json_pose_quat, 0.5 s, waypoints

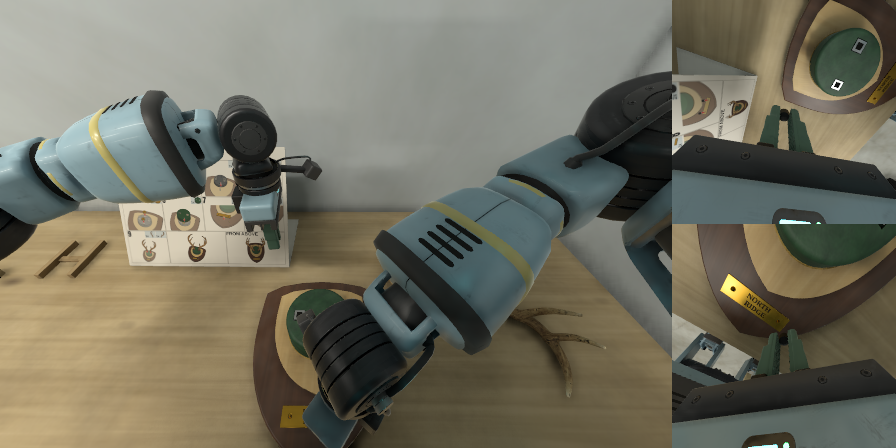R 253 -18 934, 0 -1 -100, 78 -62 1, 13. L 495 118 1042, 0 0 -100, -100 -10 0, 13. Base. Head 0 42. Camera 173 0 1369, 74 0 -67, 0 -100 0
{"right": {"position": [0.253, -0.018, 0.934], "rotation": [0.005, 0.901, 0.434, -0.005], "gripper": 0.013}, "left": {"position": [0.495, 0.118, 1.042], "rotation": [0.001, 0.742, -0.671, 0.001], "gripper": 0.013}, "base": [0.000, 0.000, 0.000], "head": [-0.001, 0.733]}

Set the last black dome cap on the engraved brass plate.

{"right": {"position": [0.247, -0.016, 0.919], "rotation": [0.002, 0.893, 0.451, -0.003], "gripper": 0.000}, "left": {"position": [0.495, 0.118, 1.041], "gripper": 0.000}}
